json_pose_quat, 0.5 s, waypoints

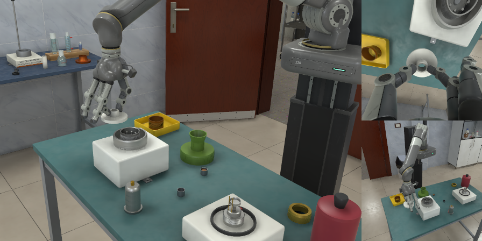R 506 -518 147, 1 -1 -100, 100 -6 1, 25, tips 0 -25 176, 30 105 172, 0 23 178, -30 95 176. Camera 1353 362 627, -75 -53 -40, -59 81 2
{"arm": {"position": [0.506, -0.518, 0.147], "rotation": [0.004, 0.729, 0.684, 0.001], "gripper": 0.025, "thumb": [0.000, -0.025, 0.176], "index": [0.030, 0.105, 0.172], "middle": [0.000, 0.023, 0.178], "ring": [-0.030, 0.095, 0.176]}}

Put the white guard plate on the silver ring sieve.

{"arm": {"position": [0.555, -0.433, 0.207], "rotation": [0.000, 0.527, 0.850, -0.001], "gripper": 0.010, "thumb": [0.000, -0.015, 0.173], "index": [0.030, 0.110, 0.169], "middle": [0.000, 0.009, 0.173], "ring": [-0.030, 0.095, 0.177]}}
